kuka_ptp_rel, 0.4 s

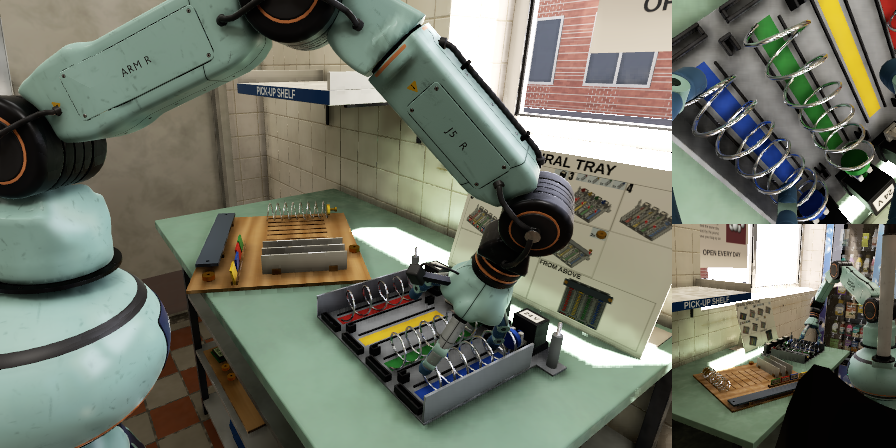R joints 42 55 77 25 64 -83, 439 -298 73, 1 44 -90, 90 38 20, 135, tips 0 -67 147, 69 40 146, -67 43 146. Torso joints 313. Base. Camera 8 -653 451, 52 78 -35, 83 -56 0

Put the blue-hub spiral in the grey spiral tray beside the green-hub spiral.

PTP_REL {A1 0.29, A2 -0.45, A3 0.30, A4 -0.13, A5 0.22, A6 -0.15}
GRIP(135.8)
SET_thumb({thumb_x 0.0, thumb_y -1.2, thumb_z 0.8})
